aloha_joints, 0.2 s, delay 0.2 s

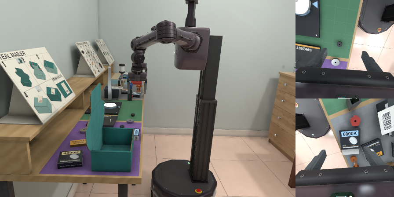R joints 109 55 -118 124 -74 3 81, 382 -218 156, 1 0 -100, 97 -25 1, 98. L joints 109 55 -117 123 -74 3 -111, 386 222 153, 1 -1 -100, -100 -6 0, 89. Torso joints 810. Base. Camera 349 1592 504, -2 -96 -28, -100 1 3
[1.894, 0.957, -2.044, 2.141, -1.293, 0.046, -1.940, 0.81, 1.911, 0.963, -2.056, 2.156, -1.295, 0.048, 1.409, 0.89, 0.810, 0.000, 0.000, 0.000]

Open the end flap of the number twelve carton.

[1.903, 0.976, -2.043, 2.174, -1.302, 0.038, -1.927, 0.81, 1.920, 0.975, -2.052, 2.191, -1.302, 0.041, 1.432, 0.89, 0.810, 0.041, -0.023, 0.000]
